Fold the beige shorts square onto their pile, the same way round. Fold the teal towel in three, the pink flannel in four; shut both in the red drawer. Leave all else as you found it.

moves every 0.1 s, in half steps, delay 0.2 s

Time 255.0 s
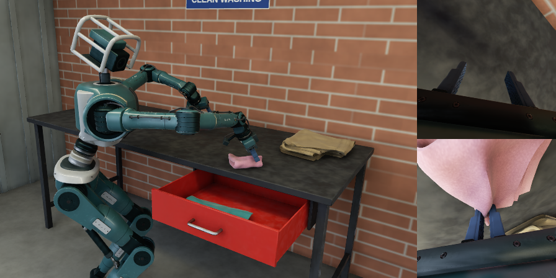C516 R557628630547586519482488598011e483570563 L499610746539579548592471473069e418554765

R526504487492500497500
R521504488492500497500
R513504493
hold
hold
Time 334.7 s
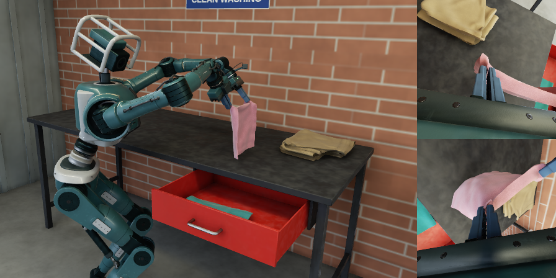C516 R524574647546581537546443567004e474543557 L549575684561576478466500406004e449541732

R461530526506500497500e502500504 L461530526502496504500
R463532526504500496500e501498506 L463534526502496504500
R463536524504500496500 L465536524501498506500
R463540522506500497500 L465538524501498506500
R463540522506500497500 L465540524501496506500
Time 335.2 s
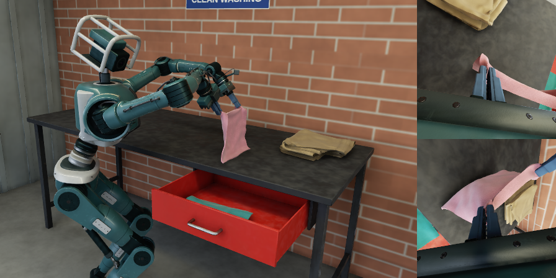C516 R513582654549577540544438565004e475544558 L538583691559579481469500405004e442541741

R465542522504500496500 L465542524502496504500
R465544522504500496500 L465544524502496504500
R465542524506500497500 L467544523501498506500
R465542522506500497500 L467544523501498506500e482506520
R465544522506500497500 L467544523501496506500
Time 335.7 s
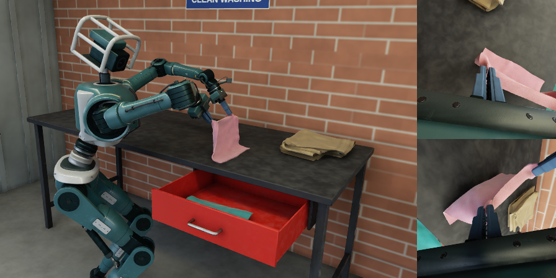C516 R504594660552573544542433562004e477547561 L529594697556581483471500404004e436544749

R468544521506500497500 L467542523502496504500
R468544521507500495500 L467544523502496504500
R468542521507500495500 L469544523501498506500
R468542521506500497500e510522533 L470542521501498506500
R470540519504500496500e510524535 L470542521502496504500
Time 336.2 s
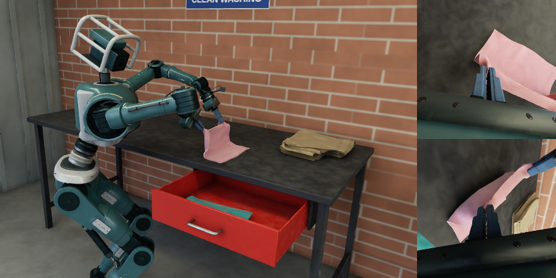C516 R495606666554569548540428558004e481554568 L520606704552584485473500404004e430547755

R470538519504500496500e510530535 L470538521502496504500
R470534519506500497500 L472536519502498504500
R472534519506500497500 L472534519502496504500
R472532519504500496500 L472530519
R474528517504500496500 L474528519502496502500e480522518
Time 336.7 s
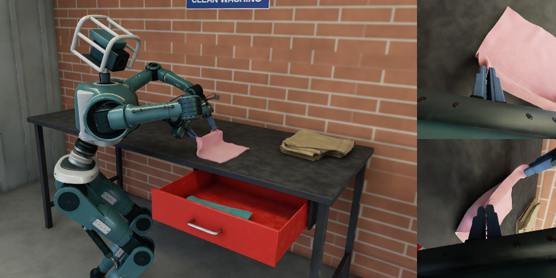C516 R486617672556564552537424554004e484561577 L512617709548587487475500403004e426551760

R474526515504500496500 L476526517502496504500e482528518
R476524515504500496500 L478524516e485518512
R478520514504500496500 L480520514500498502500e485506508
R487512509 L489512509e491504505
hold
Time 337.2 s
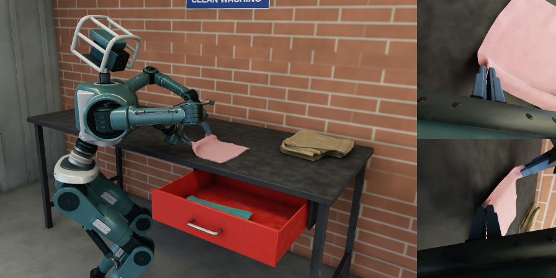C516 R479625677558560554535421551004e485569586 L505625714546588489478500403004e421556764

L500500500
hold
hold
R500498500500500500512 L502500504500500500512
R500498498500500500524 L503500506500500500524
R498496496 L505500509
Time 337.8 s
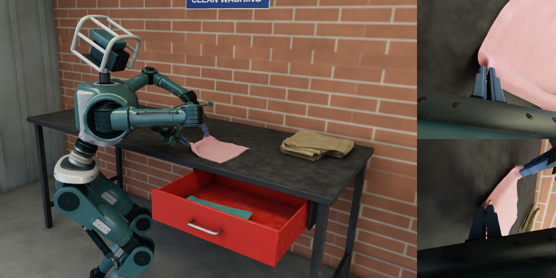C516 R477626678559560555534420550004e485571589 L503627715546588490478500402004e420557765

R497492494500500500523 L505500509500500500524
R491486489 L505498509
R486482482500500500513 L505496511500500500514
R482478478 L503492510
R481472474500500500506 L503486510500500500506
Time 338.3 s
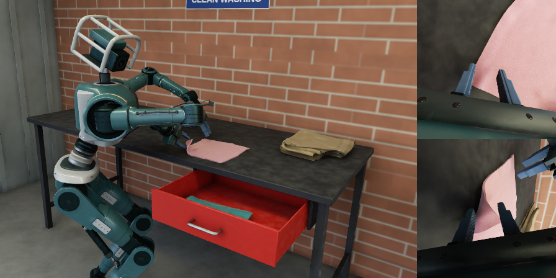C516 R476624676559560555534420550040e485570587 L504626718546588489478500402040e419557765

R481468472 L501478508
R487468472500502500500 L502474504500498500500
R500480482503508506500 L504482498500492502500
R511494493505514513503 L509492493500486504503
R516502498506518517500 L511498489500480504500
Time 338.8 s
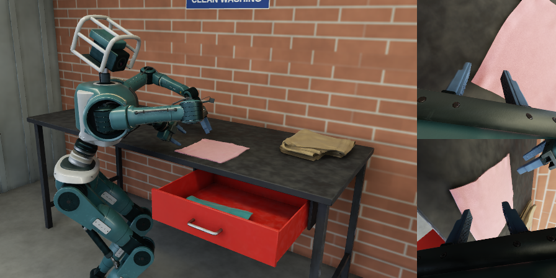C516 R472616669559559555534420550054e485565583 L505622720546588490479500402054e417557766

R516502498506520519500e501506492 L513498489498478504500
R519502496508522519500e501506490 L513498489497478506500
R519500496508524519503 L511500489497478506503
R519500496508524521500 L513498487497476506500
R519502496508524523500 L513498489497476506500
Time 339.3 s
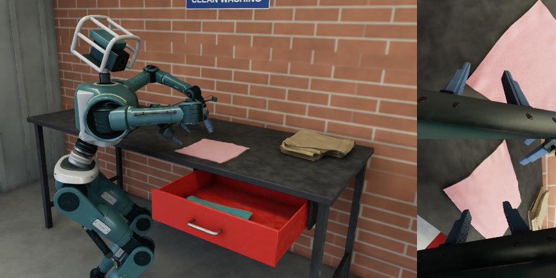C516 R475616668558565549552424539057e485567580 L508621718544590495494498400057e424554762

R521502496510524523500 L513496487499476506500e529482475
R521502496510524523503 L513496487499474506503
R521502496508526523500 L514496485497474506500
R521502496508526523500 L514498485497474508500
R521500496510526523500 L514498485497472508500
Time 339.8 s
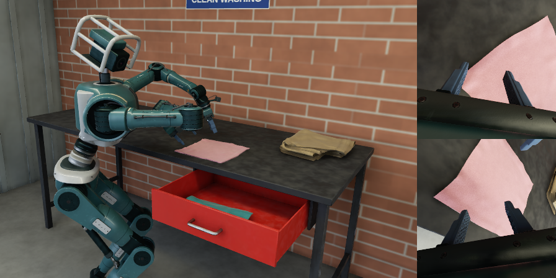C516 R481616667553574541575436516063e485571577 L512620714538592504520496402063e432550756

R523502496510526523504 L514496485497472506504
R521500496510526523500 L514496485497474506500
R520500498510526523500 L515498488497474506500
R520502498508526523500 L514498485497474506500
R518502498508526523503 L512498485497474506503
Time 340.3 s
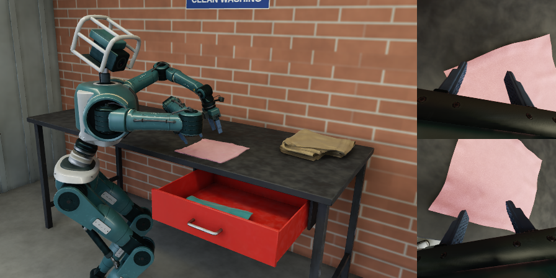C516 R487617666545582536589455491067e485574575 L515619710531595511544496411067e440548748

R519500496510524523500 L511498487497474506500
R519500496510524521500 L513496487499476506500
R518500498508524521500 L514496485499476506500
R516502498506522521500e500500500 L512498485497476506500
R516500498506522519500 L511498489497478506500e517496472
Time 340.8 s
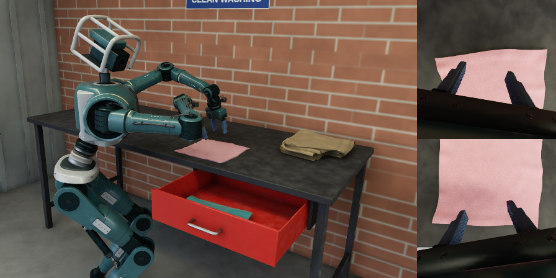C516 R492617665535588533591476466070e485578573 L519618706522596515565497424070e446548740

R514498500508520517500 L509496489497480506500
R514498500508518517500 L511496487498482504500
R512504499506516517500 L509502491500484504500
R508500501503510508500 L506498497500490502500
hold
